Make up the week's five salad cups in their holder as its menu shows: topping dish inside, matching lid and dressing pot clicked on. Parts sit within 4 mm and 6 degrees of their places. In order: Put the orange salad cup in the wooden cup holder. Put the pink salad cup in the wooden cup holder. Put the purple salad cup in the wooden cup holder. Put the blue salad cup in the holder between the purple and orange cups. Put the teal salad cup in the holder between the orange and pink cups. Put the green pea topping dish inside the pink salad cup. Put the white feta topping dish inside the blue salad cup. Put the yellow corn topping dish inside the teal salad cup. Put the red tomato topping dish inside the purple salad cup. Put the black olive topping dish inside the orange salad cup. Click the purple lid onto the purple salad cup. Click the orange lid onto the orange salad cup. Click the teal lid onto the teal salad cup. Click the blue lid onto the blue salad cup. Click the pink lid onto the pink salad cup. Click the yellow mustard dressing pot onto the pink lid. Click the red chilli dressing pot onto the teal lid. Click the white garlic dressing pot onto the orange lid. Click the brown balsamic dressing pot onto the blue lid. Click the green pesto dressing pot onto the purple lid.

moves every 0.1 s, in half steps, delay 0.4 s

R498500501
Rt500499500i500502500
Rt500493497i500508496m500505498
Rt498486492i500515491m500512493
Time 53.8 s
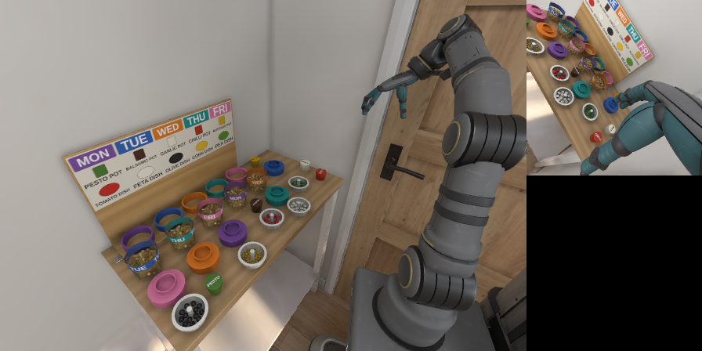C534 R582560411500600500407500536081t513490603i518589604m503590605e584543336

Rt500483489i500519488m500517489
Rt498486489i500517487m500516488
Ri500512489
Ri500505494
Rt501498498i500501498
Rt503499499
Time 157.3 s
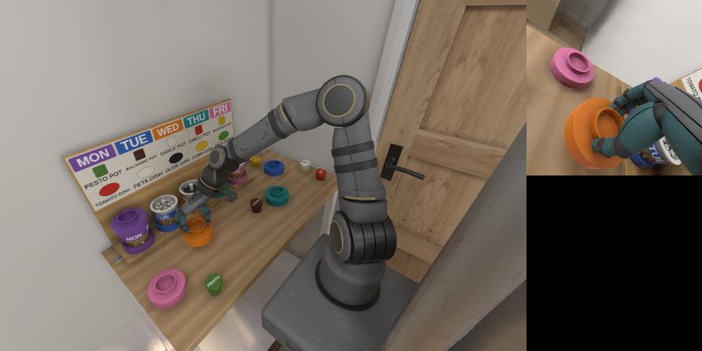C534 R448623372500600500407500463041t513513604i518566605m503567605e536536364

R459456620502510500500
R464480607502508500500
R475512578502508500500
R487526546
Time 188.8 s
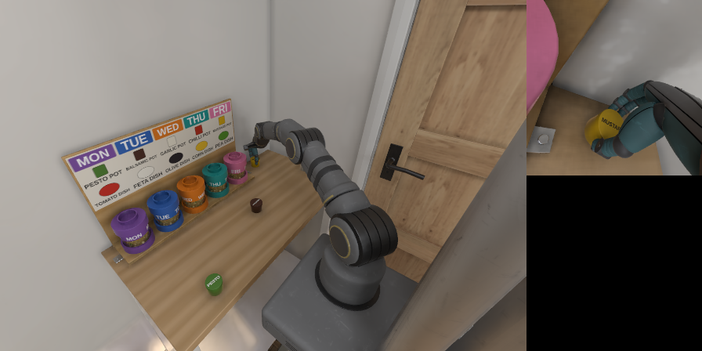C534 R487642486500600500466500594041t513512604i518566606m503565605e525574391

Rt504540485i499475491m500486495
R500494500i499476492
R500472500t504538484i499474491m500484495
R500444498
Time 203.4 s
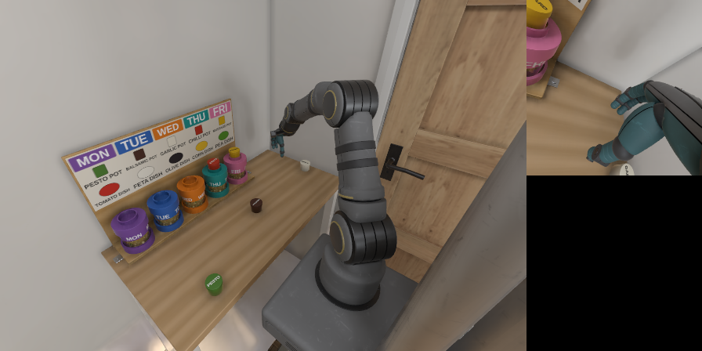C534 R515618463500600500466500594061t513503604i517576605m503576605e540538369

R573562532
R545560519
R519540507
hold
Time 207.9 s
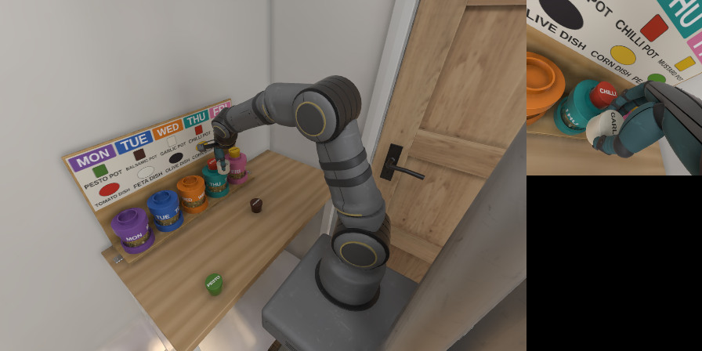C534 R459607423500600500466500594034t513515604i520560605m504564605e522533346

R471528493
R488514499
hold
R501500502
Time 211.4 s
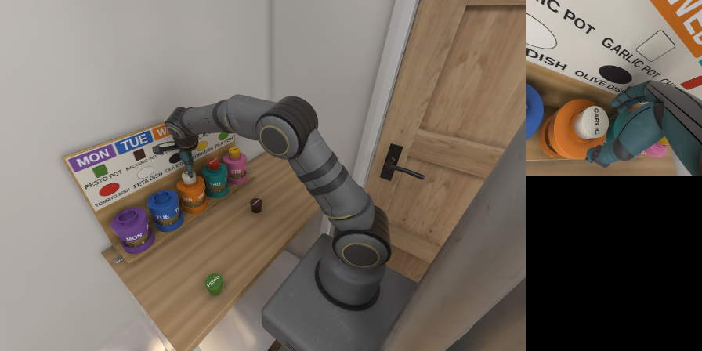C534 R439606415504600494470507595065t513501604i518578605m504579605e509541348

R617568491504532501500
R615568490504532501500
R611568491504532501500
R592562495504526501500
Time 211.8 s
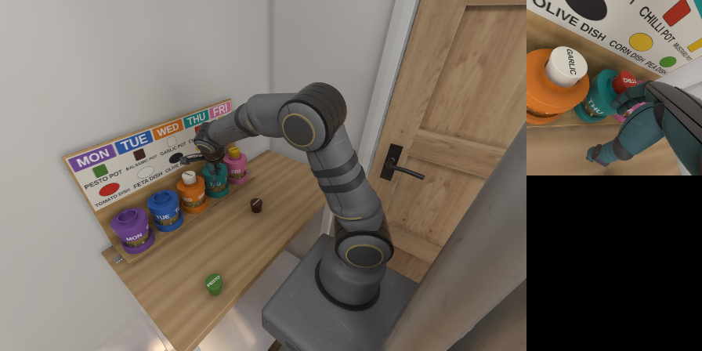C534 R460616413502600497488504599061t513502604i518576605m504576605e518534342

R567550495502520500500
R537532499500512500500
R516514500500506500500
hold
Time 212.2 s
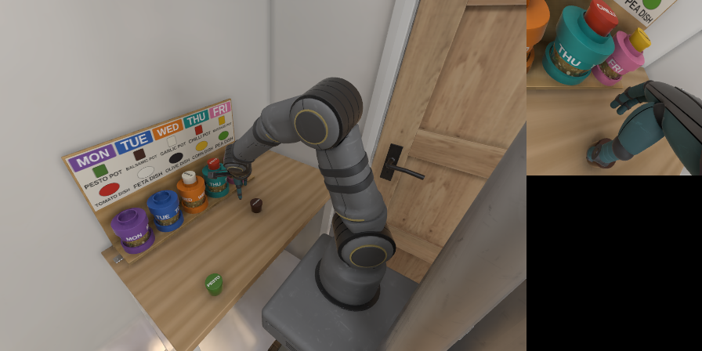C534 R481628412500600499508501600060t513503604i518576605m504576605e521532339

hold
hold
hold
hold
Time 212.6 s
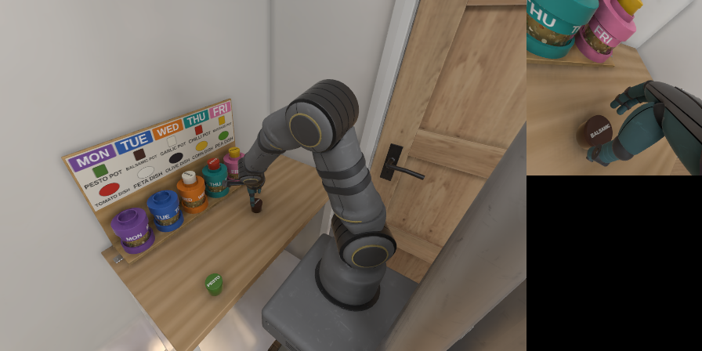C534 R490635411500600500517500598060t513503604i518576605m504576605e520533339

R499502504
hold
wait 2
R502502500t500503500i499496500m500497500
R502520500t500506500i499494500m500495500
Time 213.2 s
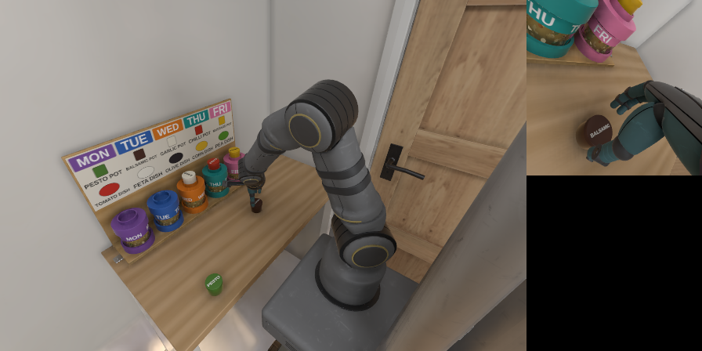C534 R490635411500600500518500598060t513503604i518576605m504576605e519533339

R502536500i500494500m500495500
R500540500t500505500i500495500m500495500
R500528500t500505500i500495500m500495500
R500514500t500505500i500495500m500495500
Rt500504500i500495500m500495500
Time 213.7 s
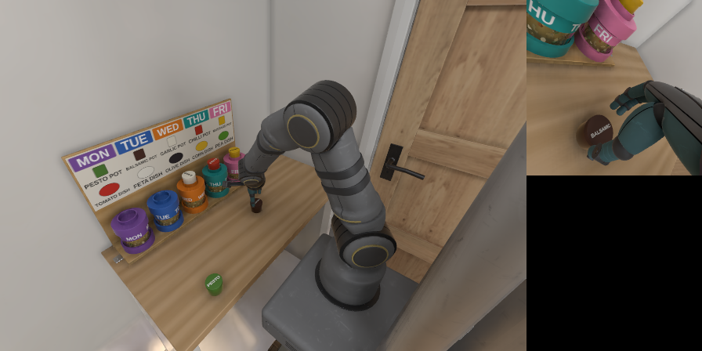C534 R490636411500600500518500598055t513505604i518572605m504573605e518533339

Rt500504500i500495500m500495500
Rt500499500i500501500m500495500
Rt501514498i500492499m500496499
Rt502529493i499482496m500492498
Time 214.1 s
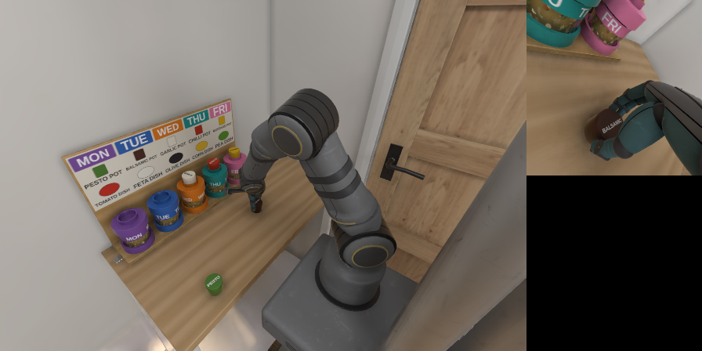C534 R490642411500600500518500598043t513511604i518566605m504567605e513536339

Rt503540486i499475492m500488496
hold
Rt504539485i500473491m501485496
R498496500
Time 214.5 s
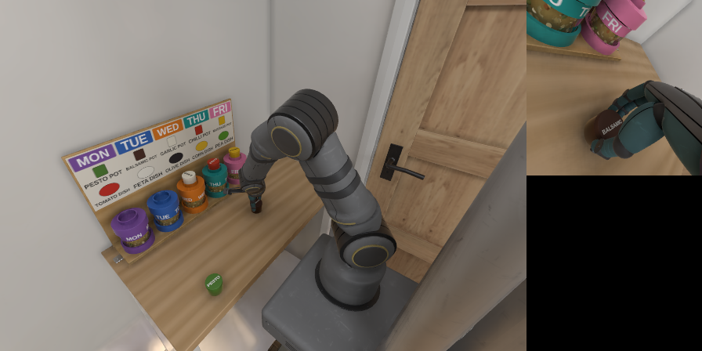C534 R490642411500600500518500598039t513512604i518564605m504564605e513536339

R483482494500498500500t504538484
R462462485500496500500
R435446472500490500500
R412436465500484500500
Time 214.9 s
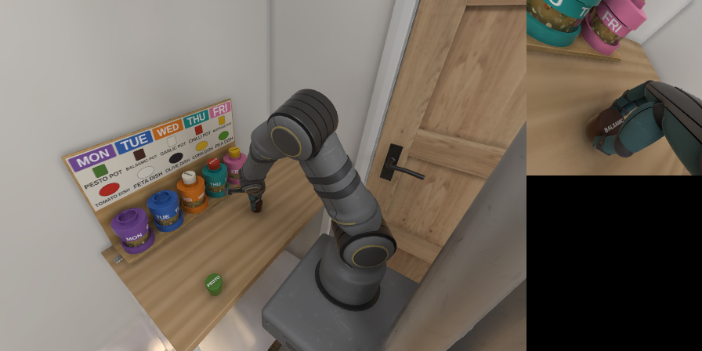C534 R490642411500600500518500598034t513516604i518562605m503564605e513536339

R396432461500480500500
R388434463500480500500t507539484i495475491m499485495
R385436466500480500500
R384438470500480500500
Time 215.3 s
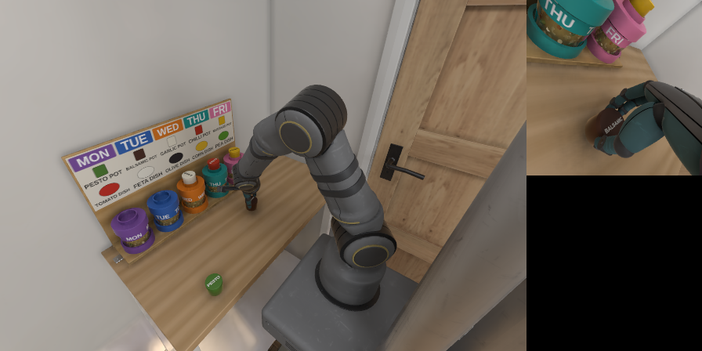C534 R484636409500600500515500599034t512516604i522561605m505564606e516534338

R383440474500480500500
R382440478500480500500
R381442482500480502500
R379444483500478502500
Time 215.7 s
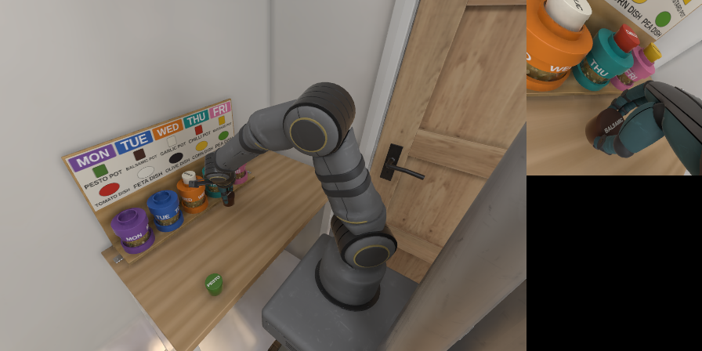C534 R464624402500600500503500600034t513516604i518562605m503563605e518533336

R378450487500478502500
R381460490500480500500
R400484495500484500500
R429506497500488502500
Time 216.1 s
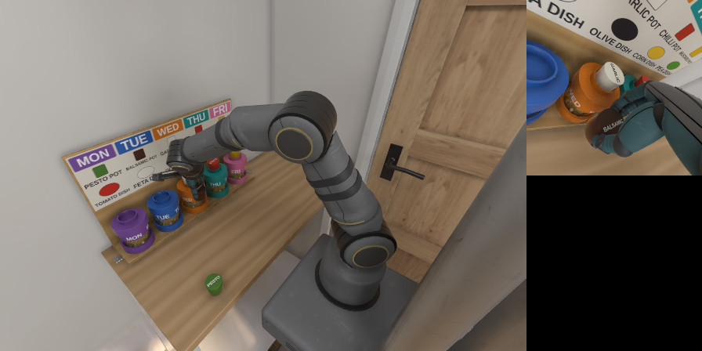C534 R443614397500600500490500600034t515515604i517562605m503562605e512537336

R461512501500492502500
hold
hold
hold
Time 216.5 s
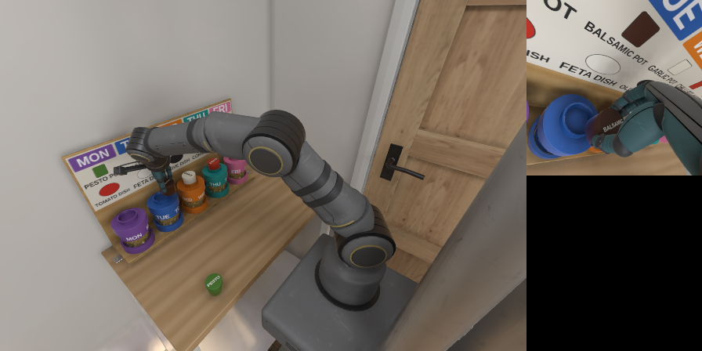C534 R422607395501600500478500598034t515515604i517562605m503562605e501546339

R502510500t502539484
R502522500
R501526502
R501524502
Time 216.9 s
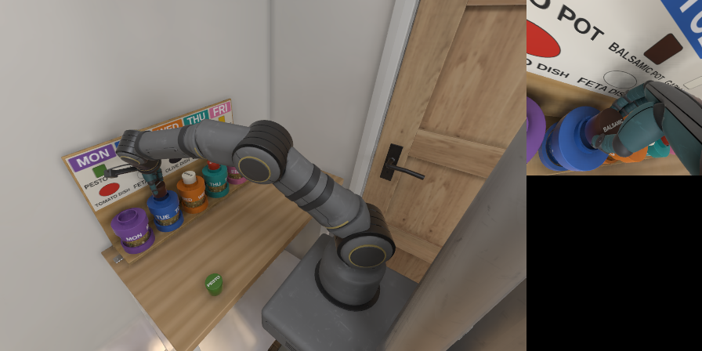C534 R416608395500600500475500597034t515515604i517562605m503562605e497549341

R501526502
R502528500
R502528500
R502536500
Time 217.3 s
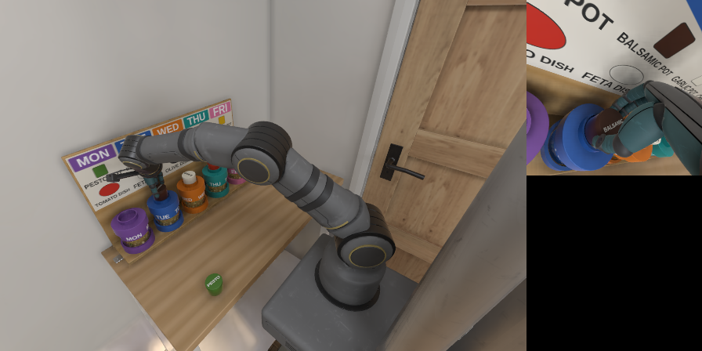C534 R416612395500600500475500597034t514515604i517562605m503562605e497550340

R501536502
hold
hold
R502516500t502530490i500480494m501490497
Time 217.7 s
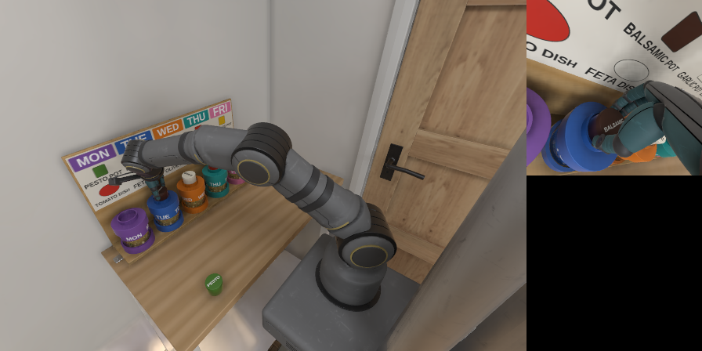C534 R417614395499600501475499597034t514516604i517562605m503562605e497550340

R502502500t500511498i500493499m500497499
R500498500t500499500i499500500m500501500
R500496500t500499500i499501500
R502490500t500499500i500501500m500501500
R502482500t500499500i500502500m500502500
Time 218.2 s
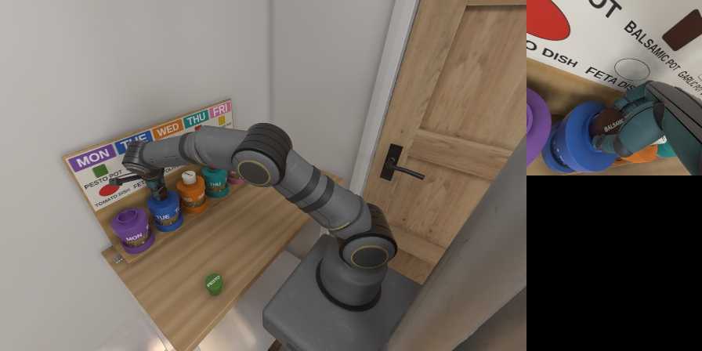C534 R417614395499600501474499597034t515516604i517562605m503562604e496550340

R501462502t500494500i500505500m500505500
R504444499t499490500i500511500m501512500
R524450477t499490500i500512500m501512500
R545468451t499494500i501506500m501506500
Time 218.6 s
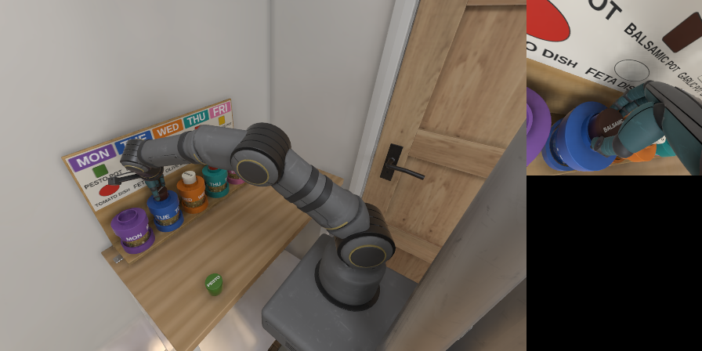C534 R417614395500600500475500597039t515513604i517564605m503564605e497550340

R565498427t499499500
R573520417
R577536411
R577542411
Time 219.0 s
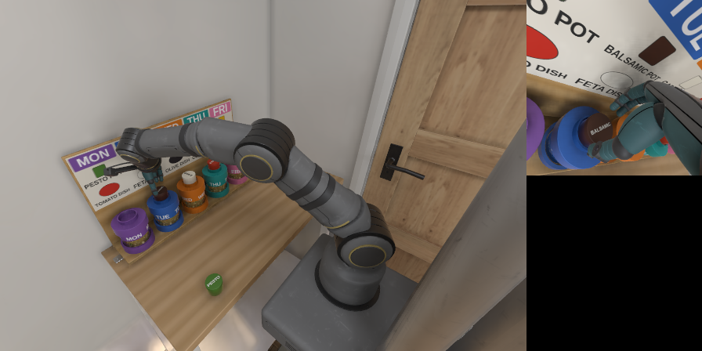C534 R418606394500600500475500597058t514504605i517575605m503575605e499547340

R577546411
R577548411
R575550411
R572550412
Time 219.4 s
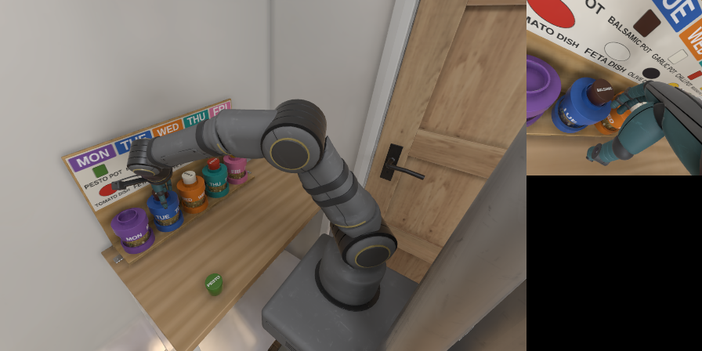C534 R430608379500600500475500597061t513503605i518576605m504576605e511537332

R572552412
R570552412
R568556413
R563556418
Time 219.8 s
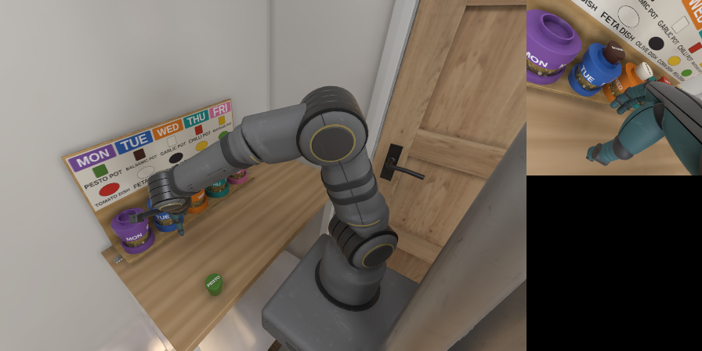C534 R443616363500600500475500597061t513503605i518576605m504576605e521532328

R548552435
R533544455
R518528476
hold
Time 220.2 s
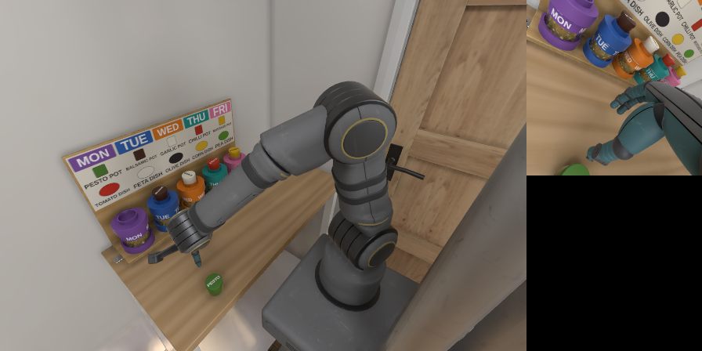C534 R456626346500600500475499597061t513503605i518576605m504576605e527530326

hold
hold
hold
R499512504t500505500i500495500m500495500
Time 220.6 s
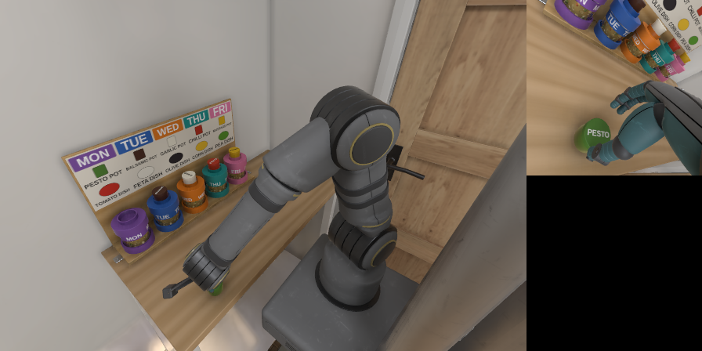C534 R463634337500600501475500597061t513503605i518576605m504576605e526531323

R501530504500498502500
R501542504i500495500m500495500
R501536502t500504500i500495500m500495500
R501522502t500504500i500495500m500495500
Rt500504500i500495500m500495500
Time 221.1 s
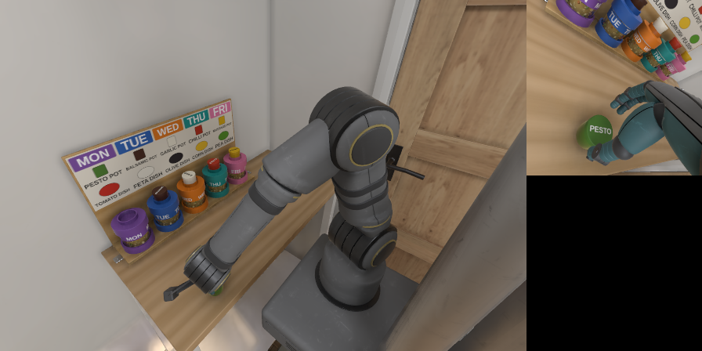C534 R464635336500600500475500597059t513504605i518575605m504575605e525531322

Rt500504500i500495500m500495500
R500500502t500504500i500495500m500495500
Rt499500500i500495500m500495500
Rt500506499m500499499
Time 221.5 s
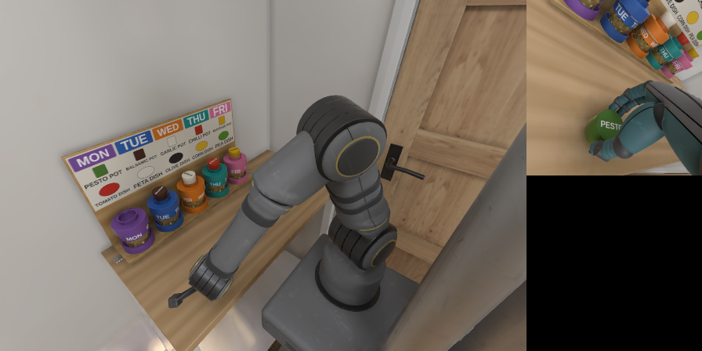C534 R464642337499600500474500597046t513509605i518568605m504568605e521533320

Rt501522496i499487497m500494498
Rt503536489i499479493m500490497
Rt504538485i499476491m500487496
Rt504536487i499476492m500486497
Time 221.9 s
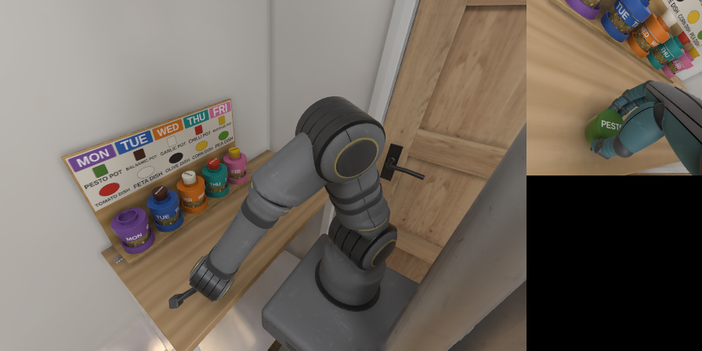C534 R464642337499600500474500597040t513511605i518563606m504564605e521533320

R492488506t502528492i499481495m500489498
R478470513
R455450526
R429436539500498500500
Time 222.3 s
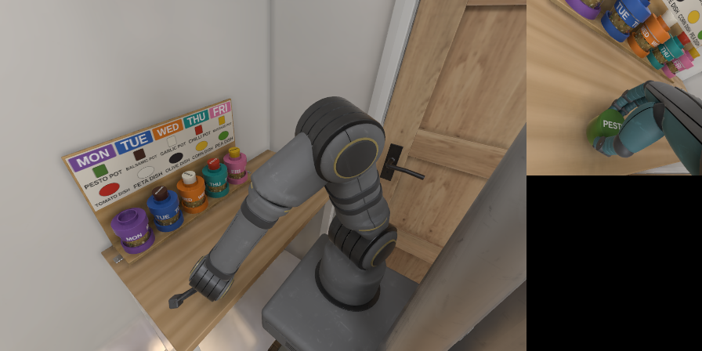C534 R464642337499600500474500597034t513516604i518561605m503563605e521533320

R410430550500496500500
R400430556500496500500t503532489i499479493m501488496
R397432560500496500500t504535487i499476492m501486496
R397436562500496500500t504538484i499474490m501485495
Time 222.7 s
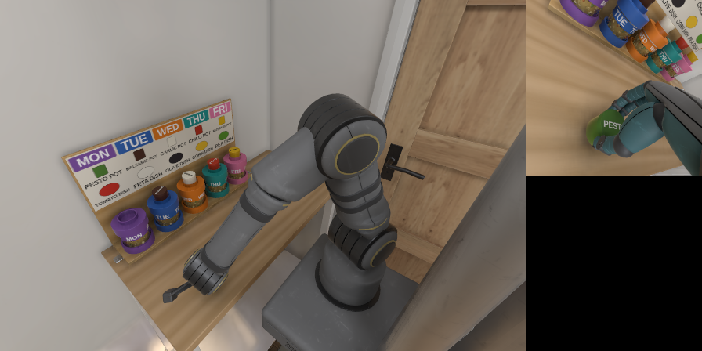C534 R460638338499600500474500597034t513515604i518561605m503563605e522532321

R397438562500496500500
R398440564500496500500i500476491
R396442564500496502500
R396444566501496502500
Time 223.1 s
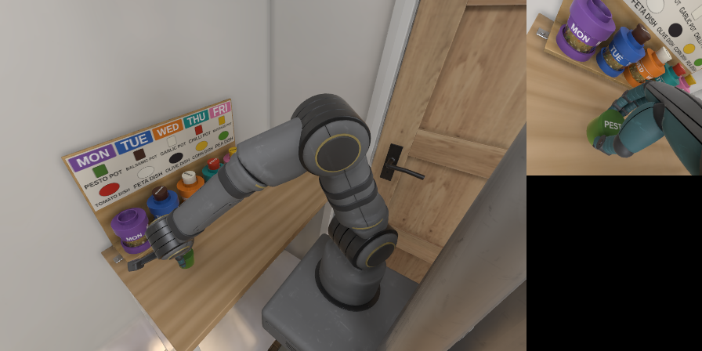C534 R440624349500600500472500596033t513516604i517560605m503563605e515535325

R396448566501496502500
R394456567501494502500
R406474560
R427498548500496502500
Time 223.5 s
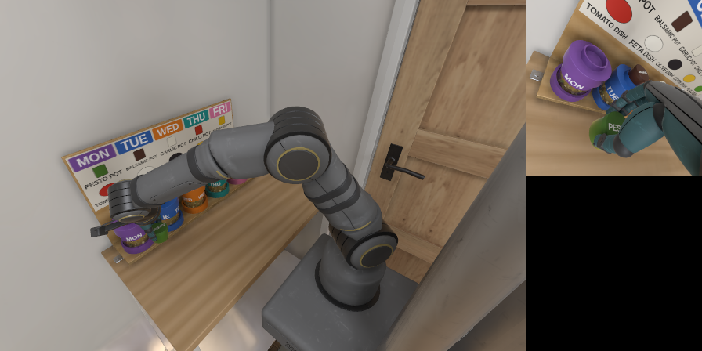C534 R424614359501600499470501595030t513518604i519557605m503564605e507540327

R456512531
R479510518
hold
R500498502
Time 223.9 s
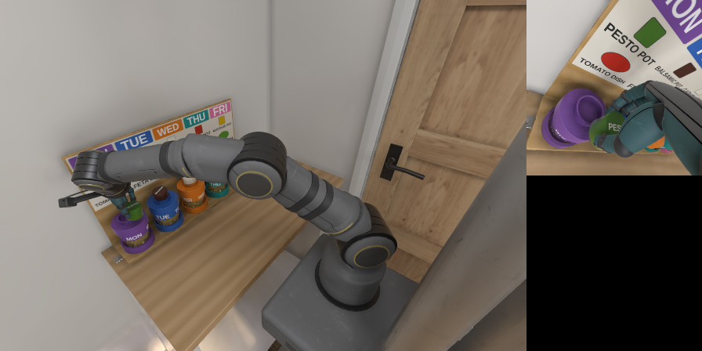C534 R405607370501600500467500594030t513518604i520557604m503564605e494553334

Rt503530489i497483494m501487496
Rt502525492i497486496m501489497
R496502499505500497500
R489506495514500491500i499485495
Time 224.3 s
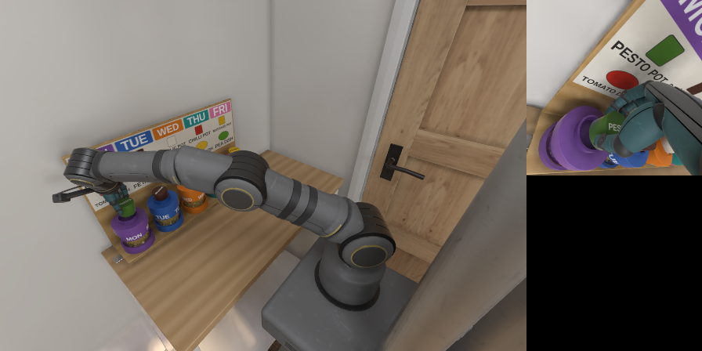C534 R399608374500600500466500594030t513518604i520557604m503564605e488562337

R487514493519500488500
R493520494
R499522498
R501520502
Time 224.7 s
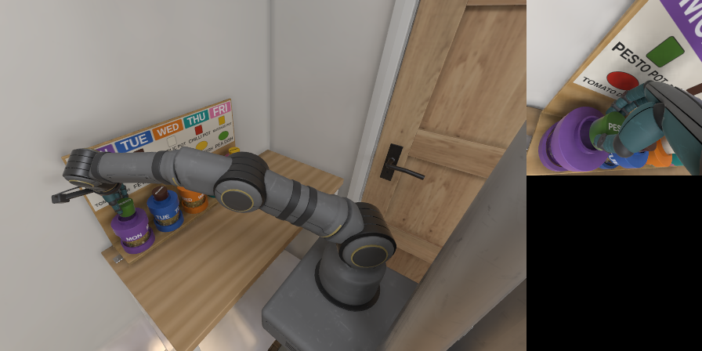C534 R399609374501600501466499594031t513517604i518558605m503564605e488562337

R501522502
R502524500
R502526500
R502530500t502527491i499483494m501488496
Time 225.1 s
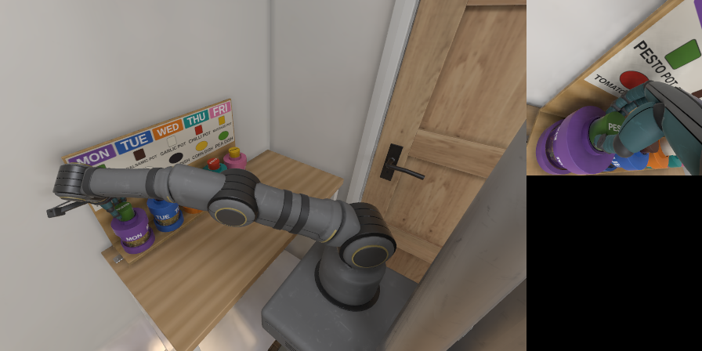C534 R397612373506599509466493594031t513517604i518558605m503564605e484570335

R501532502t502531489i499481493m501486496
Rt503534487i498479493m501485496
Rt503535486i498478492m501484496
hold
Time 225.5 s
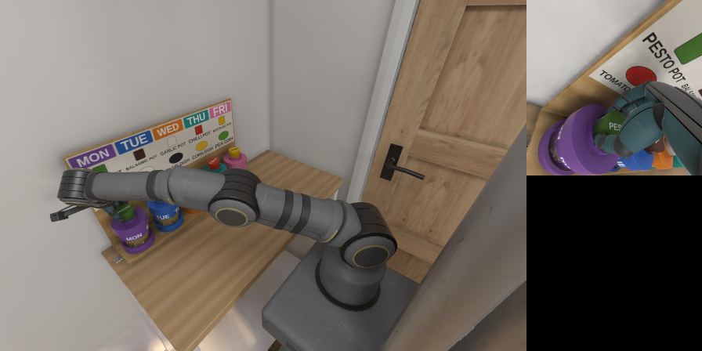C534 R397615373505599510466493594030t513518604i519558605m503564605e485569335

hold
R501514502t501518495i497490497m500491498
R501502502t500499500i499502500m500499500
R501496502t500498500i499503500m501500500
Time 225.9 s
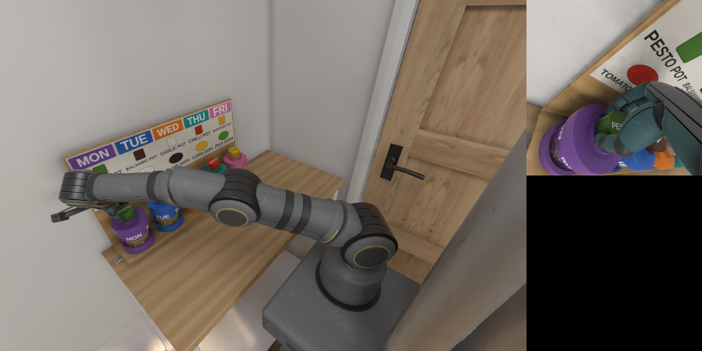C534 R397615373504599510466492594029t513519603i520557604m503565605e485569335

R501494502t500498500i499502500m501501500
R501488502t500498500i499502500m500501500
R501480502t500497500i499503500m500502500
R501460502t500490501i499511501m500507500
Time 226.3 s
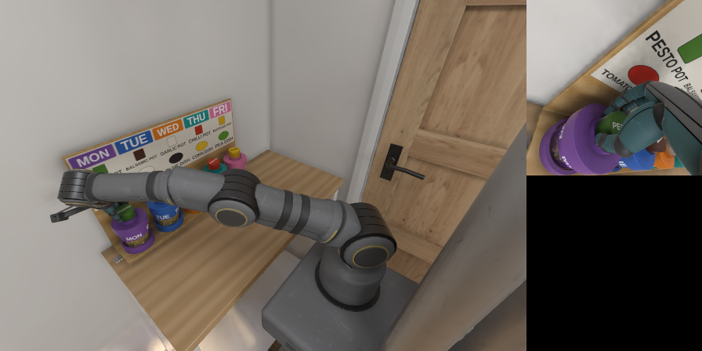C534 R397615373505599509466493594031t513518603i520558605m502566605e485570335

R506446499t500488500i499516500m500511499
R520446486t500491500i499512500m500507499
R538458470t500496500i499505500m500502500
R556466456i499500500m500497500
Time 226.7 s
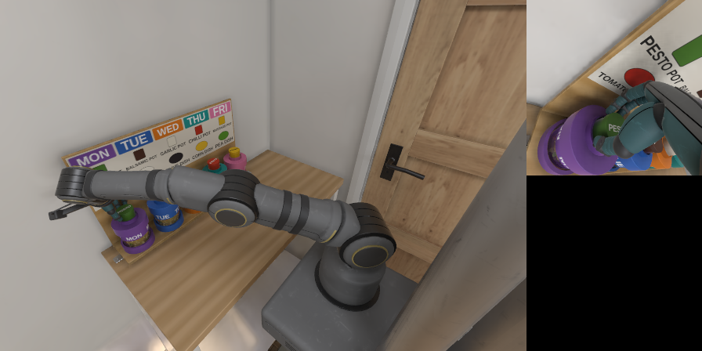C534 R397613373505599509466493594037t513515604i519561605m503568606e484570335

R574466441
R588464431
R596462424
R594464426
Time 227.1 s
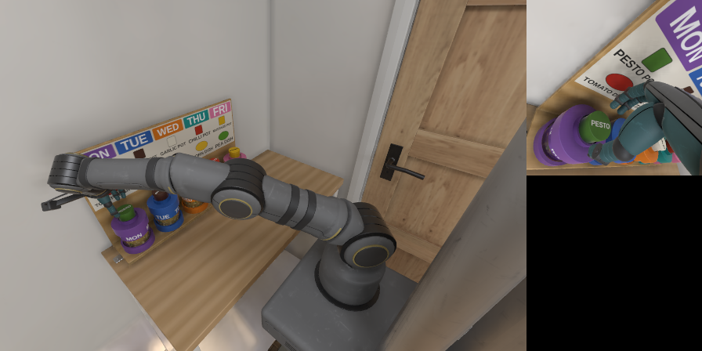C534 R401604370505599509466493594058t513505604i518575605m503576605e487563334

R579470437
R560478455
R535488475
hold
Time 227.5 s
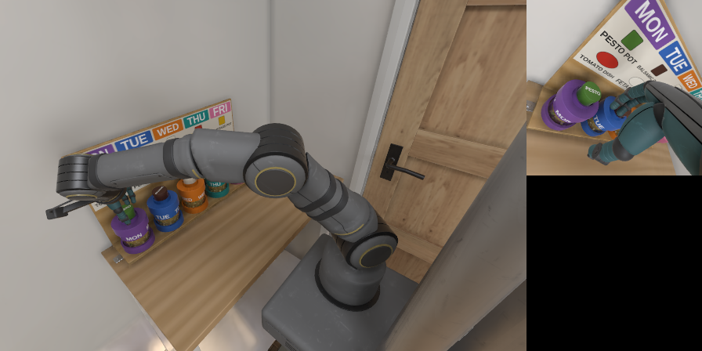C534 R416598357505599509466493594056t513505604i518574605m503574605e502544326

hold
hold
hold
hold
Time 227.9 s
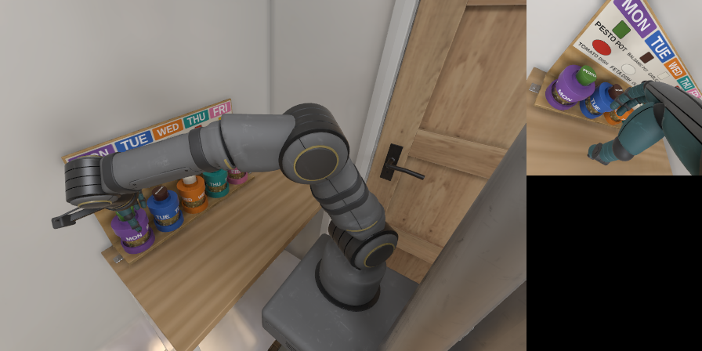C534 R426594349505599509466493594056t513505604i518574605m503574605e513536324

hold
R501498502
hold
hold
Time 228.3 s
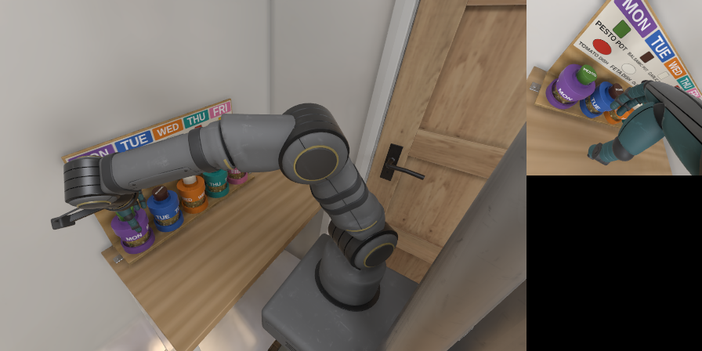C534 R426594349505599509466493594056t513505604i518574605m503574605e513536324

hold
hold
hold
hold
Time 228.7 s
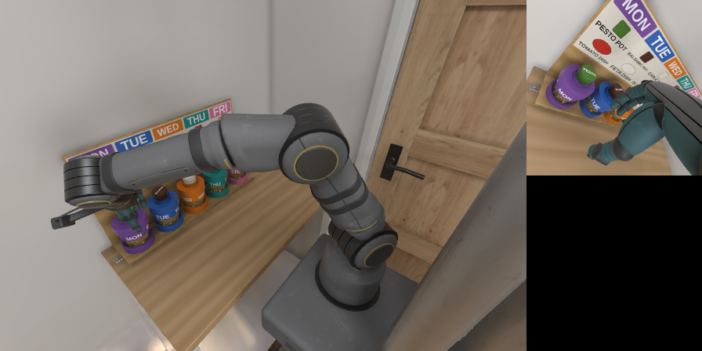C534 R426594349505599509466493594056t513505604i518574605m503574605e513536324

done
